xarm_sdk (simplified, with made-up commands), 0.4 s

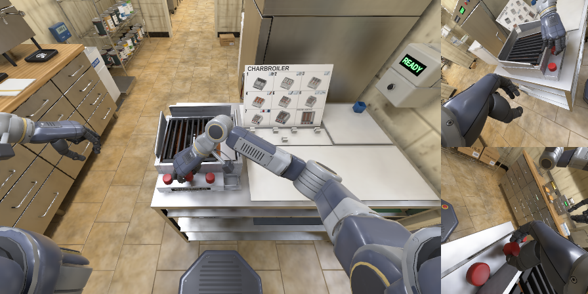R 399 117 106, 17 12 -98, -53 85 1, 28, tips 15 26 124, 24 68 125, 7 69 125, -10 43 56, -22 42 51. L 405 401 237, 0 -1 -100, -76 65 0, 25, tips 15 -27 125, 24 -66 126, 7 -67 125, -10 -40 66, -21 -39 60. Base. Head 0 52. Camera 109 2 647, 61 0 -79, 0 -100 0
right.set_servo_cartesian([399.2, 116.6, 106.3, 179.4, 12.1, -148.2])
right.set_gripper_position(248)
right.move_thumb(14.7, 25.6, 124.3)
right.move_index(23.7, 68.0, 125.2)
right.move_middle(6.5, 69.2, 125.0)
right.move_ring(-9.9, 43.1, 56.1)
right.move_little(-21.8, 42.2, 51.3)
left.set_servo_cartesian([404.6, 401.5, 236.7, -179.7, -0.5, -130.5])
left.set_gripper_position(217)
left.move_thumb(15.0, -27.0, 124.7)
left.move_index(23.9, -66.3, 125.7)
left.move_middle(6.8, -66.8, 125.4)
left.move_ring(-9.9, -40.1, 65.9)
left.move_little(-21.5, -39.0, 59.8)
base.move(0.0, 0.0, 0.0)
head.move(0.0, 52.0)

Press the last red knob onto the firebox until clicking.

right.set_servo_cartesian([400.1, 116.8, 95.9, 179.4, 12.0, -148.2])
right.set_gripper_position(117)
right.move_thumb(15.5, 40.5, 120.4)
right.move_index(22.6, 60.8, 123.5)
right.move_middle(5.9, 62.0, 122.5)
right.move_ring(-10.1, 42.6, 55.7)
right.move_little(-21.2, 41.4, 52.1)
left.set_servo_cartesian([404.6, 401.5, 236.7, -179.7, -0.4, -130.5])
left.set_gripper_position(222)
left.move_index(23.8, -66.3, 125.7)
left.move_middle(6.8, -66.9, 125.4)
left.move_little(-21.6, -39.1, 59.4)
base.move(0.0, -0.2, 0.0)
